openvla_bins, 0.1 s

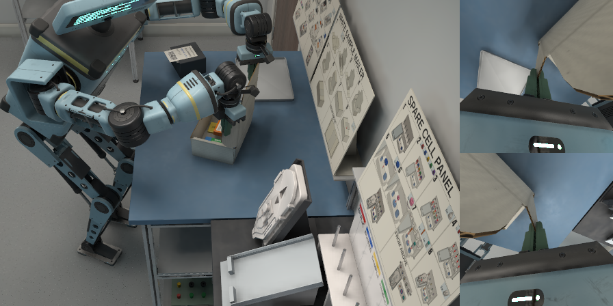R -12 -69 1651, -7 69 72, 63 59 -50, 2. L 76 -263 1849, -6 69 72, -96 16 -24, 2. Base. Camera 1318, 3 -70 -72

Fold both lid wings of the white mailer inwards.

125 125 131 126 144 143 0 123 129 127 129 114 111 0 128 128 128
